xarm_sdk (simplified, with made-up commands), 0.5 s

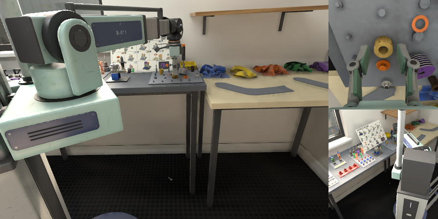R 572 353 895, 0 0 -100, 48 88 0, 45. Base. Camera 68 -543 1161, 39 81 -44, 89 -45 -5
arm.set_servo_cartesian([572.2, 352.8, 894.7, 180.0, 0.1, 151.3])
arm.set_gripper_position(403)
base.move(0.0, 0.0, 0.0)

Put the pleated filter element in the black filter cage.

arm.set_servo_cartesian([572.1, 352.7, 880.6, 180.0, 0.0, 151.3])
arm.set_gripper_position(261)
